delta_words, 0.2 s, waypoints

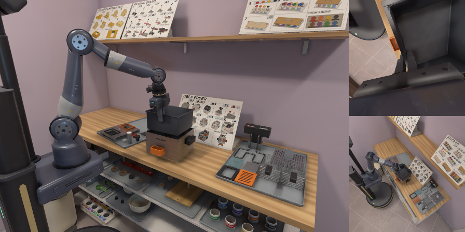R -65 335 988, 6 99 10, 51 -12 85, 7. Base. Camera 563, 0 31 95, 100 0 0

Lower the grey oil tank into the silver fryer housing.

R left 2 down 10 tipaway 1 tipright 2 close 7 B500500500
